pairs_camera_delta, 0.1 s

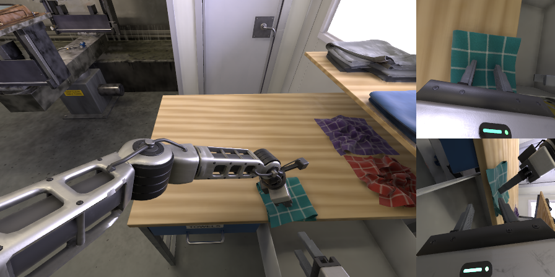R 252 291 473, -7 -32 95, -3 -95 -32, 55. L 251 189 569, 52 60 60, -2 71 -70, 39. Base. Head 0 46. Camera 1357, 0 -70 -72

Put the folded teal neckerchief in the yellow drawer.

R: position x=-1 y=+0 z=+3 rotation rx=+0.3 ry=+0.3 rz=+0.1 | L: position x=+2 y=+4 z=-2 rotation rx=+0.0 ry=+0.2 rz=+0.2 | base forward=+0 left=+0 turn_left=+0.0
